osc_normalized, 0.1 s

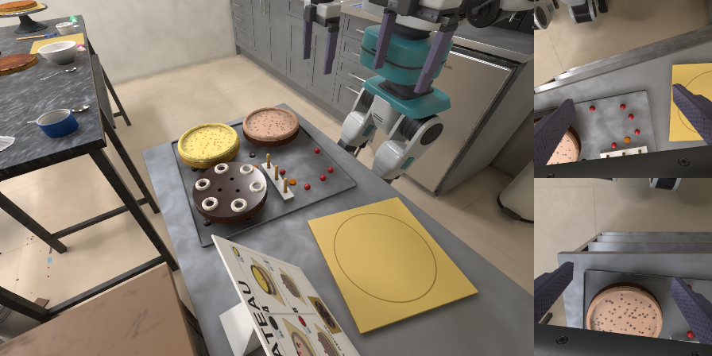R 372 -15 218, 0 0 -100, 0 100 0, 128. L 334 287 287, 0 0 -100, 0 100 0, 128. Base. Camera 814 721 545, -22 -67 -71, -93 36 -5

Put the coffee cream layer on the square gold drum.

[0.000, 0.000, 0.000, 0.000, 0.000, 0.000, -1.00, 0.000, 0.000, 0.000, 0.000, 0.000, 0.000, -1.00, 0.070, -0.004, -0.089]
